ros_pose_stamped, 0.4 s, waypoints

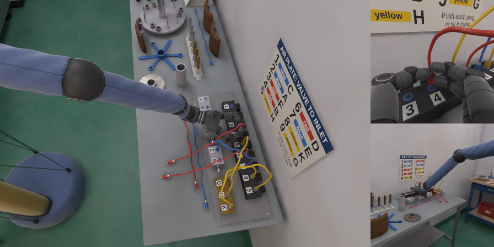R 248 -1310 85, -15 -98 -14, -98 16 -7, 1, tips 0 -16 160, 15 4 161, -15 12 161. Base. Camera -252 -1130 1041, 46 7 -88, 13 -99 -1
pose: {position: {x: 0.2477, y: -1.3099, z: 0.0850}, orientation: {x: 0.469, y: -0.590, z: 0.446, w: 0.483}}
gripper: {position: 0.0013}
thumb: {thumb_x: 0.0000, thumb_y: -0.0155, thumb_z: 0.1601}
index: {index_x: 0.0152, index_y: 0.0044, index_z: 0.1607}
middle: {middle_x: -0.0152, middle_y: 0.0121, middle_z: 0.1612}
base: {forward: 0.0000, left: 0.0000, turn_left: 0.000}

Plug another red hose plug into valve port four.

pose: {position: {x: 0.2478, y: -1.3116, z: 0.0816}, orientation: {x: 0.470, y: -0.590, z: 0.446, w: 0.483}}
gripper: {position: 0.0000}
thumb: {thumb_x: 0.0000, thumb_y: -0.0093, thumb_z: 0.1564}
index: {index_x: 0.0152, index_y: 0.0002, index_z: 0.1585}
middle: {middle_x: -0.0152, middle_y: 0.0070, middle_z: 0.1589}
